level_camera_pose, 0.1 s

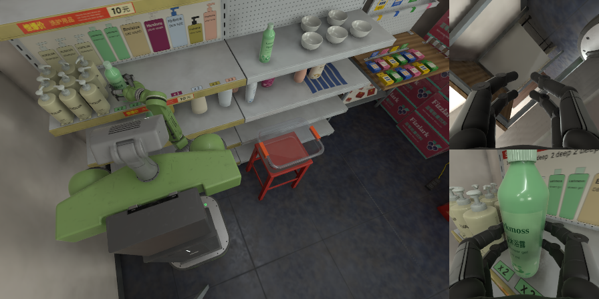R -483 710 716, -82 18 55, 56 1 83, 51, tips 18 -33 146, 18 34 146, -18 35 146, -18 -33 146. L -416 1411 68, 20 19 -96, 65 71 27, 20, tips 18 18 146, 18 -18 147, -18 -18 147, -18 18 147. Base. Camera 1863, 0 88 47, 100 0 0
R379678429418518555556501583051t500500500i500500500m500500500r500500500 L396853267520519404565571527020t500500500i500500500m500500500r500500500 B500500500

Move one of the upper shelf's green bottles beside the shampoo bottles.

R374679433418518555556501583036t500523494i500465489m500465489r500534488 L396853267520519404565571527019i500501500
